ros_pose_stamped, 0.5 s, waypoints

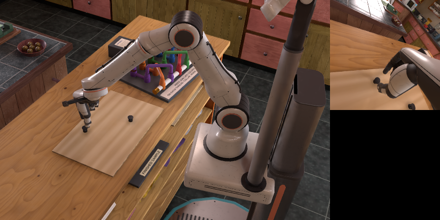R 658 -37 70, -3 1 -100, 64 -77 -3, 21, tips 21 37 176, 22 96 178, 9 62 105, -14 57 94, -30 55 84. Base. Camera 83 1125 1234, 15 -74 -65, -97 -23 5
pose: {position: {x: 0.6579, y: -0.0366, z: 0.0698}, orientation: {x: -0.939, y: -0.342, z: 0.010, w: 0.012}}
gripper: {position: 0.0207}
thumb: {thumb_x: 0.0210, thumb_y: 0.0372, thumb_z: 0.1763}
index: {index_x: 0.0216, index_y: 0.0964, index_z: 0.1779}
middle: {middle_x: 0.0088, middle_y: 0.0620, middle_z: 0.1051}
ring: {ring_x: -0.0142, ring_y: 0.0570, ring_z: 0.0939}
little: {little_x: -0.0302, little_y: 0.0555, little_z: 0.0842}
base: {forward: 0.0000, left: 0.0000, turn_left: 0.000}

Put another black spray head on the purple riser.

pose: {position: {x: 0.6583, y: -0.0293, z: 0.0662}, orientation: {x: -0.939, y: -0.344, z: 0.008, w: 0.016}}
gripper: {position: 0.0211}
thumb: {thumb_x: 0.0209, thumb_y: 0.0369, thumb_z: 0.1762}
index: {index_x: 0.0213, index_y: 0.0963, index_z: 0.1778}
middle: {middle_x: 0.0083, middle_y: 0.0620, middle_z: 0.1048}
ring: {ring_x: -0.0143, ring_y: 0.0571, ring_z: 0.0941}
little: {little_x: -0.0298, little_y: 0.0555, little_z: 0.0842}
